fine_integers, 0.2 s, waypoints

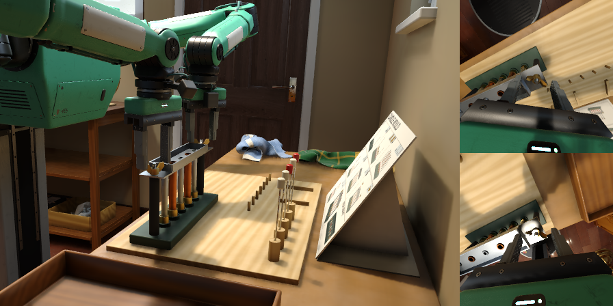R 429 -206 187, 0 1 -100, -27 -96 -1, 56. L 429 64 188, 0 0 -100, 59 81 0, 56. Base. Camera 778 -922 387, -26 94 -22, 96 28 4
42896,-20574,18743,-31078,4203,16,5635,42867,6374,18805,9693,29859,-47,5557,0,0,0

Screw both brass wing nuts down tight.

42906,-20547,18819,-31088,-4119,53,5634,42798,6453,18789,1498,31361,-29,5557,4,5,3
